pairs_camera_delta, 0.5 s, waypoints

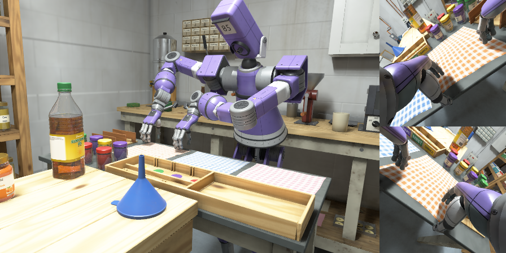R -180 58 1329, -1 98 21, -47 18 -86, 67, tips 15 6 124, 21 87 125, 4 87 125, -12 88 121. L -32 80 1231, -1 98 20, 62 -15 77, 67, tips 15 -5 125, 21 -87 125, 4 -87 126, -12 -88 122. Base. Camera 333, 3 -98 -18

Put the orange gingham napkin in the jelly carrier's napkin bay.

R: position x=-33 y=+4 z=-42 rotation rx=+0.0 ry=+0.8 rz=+0.2 grip=-16 thumb thumb_x=+0 thumb_y=+7 thumb_z=+0 index index_x=+0 index_y=-7 index_z=+0 middle middle_x=+0 middle_y=-7 middle_z=+0 ring ring_x=+0 ring_y=-7 ring_z=+0 | L: position x=-40 y=+4 z=-46 rotation rx=-0.1 ry=+0.9 rz=+0.1 grip=-18 thumb thumb_x=+1 thumb_y=-16 thumb_z=-1 index index_x=+0 index_y=+11 index_z=-1 middle middle_x=+0 middle_y=+8 middle_z=-1 ring ring_x=+0 ring_y=+7 ring_z=+0 | base forward=+0 left=+0 turn_left=+0.0
